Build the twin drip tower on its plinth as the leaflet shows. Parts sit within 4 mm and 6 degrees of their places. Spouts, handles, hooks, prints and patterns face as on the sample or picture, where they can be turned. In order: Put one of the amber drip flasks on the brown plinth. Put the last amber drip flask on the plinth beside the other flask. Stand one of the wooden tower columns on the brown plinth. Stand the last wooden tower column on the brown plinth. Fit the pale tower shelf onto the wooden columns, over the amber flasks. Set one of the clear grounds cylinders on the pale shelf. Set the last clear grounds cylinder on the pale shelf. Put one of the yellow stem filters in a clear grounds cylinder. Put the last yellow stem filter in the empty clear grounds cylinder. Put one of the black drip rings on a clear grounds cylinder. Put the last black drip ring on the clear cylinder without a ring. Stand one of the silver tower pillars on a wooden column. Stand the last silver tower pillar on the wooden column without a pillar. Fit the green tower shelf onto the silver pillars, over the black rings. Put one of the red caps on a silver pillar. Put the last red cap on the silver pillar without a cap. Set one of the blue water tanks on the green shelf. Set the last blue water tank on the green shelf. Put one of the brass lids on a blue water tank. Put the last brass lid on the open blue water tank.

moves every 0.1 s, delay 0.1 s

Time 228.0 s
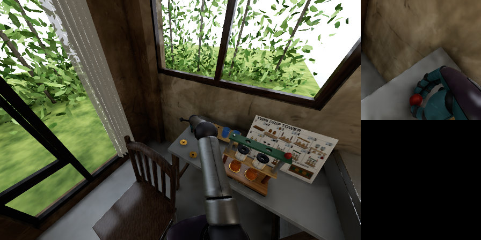C537 R529690450499600500524500597020t515528624i524563626m506561625r490540566l478539560e529596344

Rt503525491
R500498498t503525491i498486495m499488495r500500497
R501488497500501500500r500500497l501500497
R503476494t503525491i497485495
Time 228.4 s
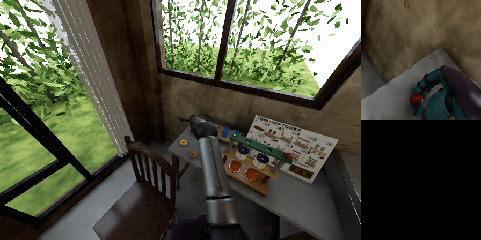C537 R529690450499600500524500597015t515531624i524562626m506561625r490540563l479539557e528595344

R509461484500503500500t504526490m500488495r500500497
R515451473500505500500t504527490r500500497l500500498
R521447463500507500500t504527489i497484494m500488494l500500498
R523446457500507500500t504529488i497483493m499487493r499501497l500501498
